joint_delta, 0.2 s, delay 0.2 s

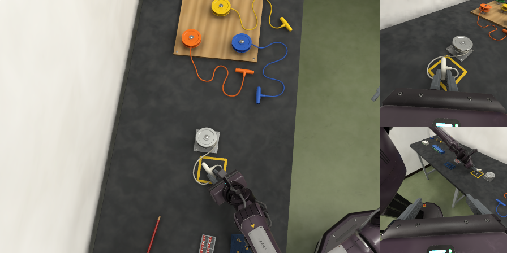R joints 63 69 -44 137 -62 32 -109, 321 -56 317, -12 77 -63, 99 17 2, 110. L joints 27 79 -62 100 -5 -18 -95, 558 404 40, 76 -4 -64, -5 -100 0, 12. Torso joints 786. Camera 53 776 1854, 35 -21 -91, -61 -79 -5

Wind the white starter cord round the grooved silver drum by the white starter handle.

R499501500501501500500500 L521469463474519501483520
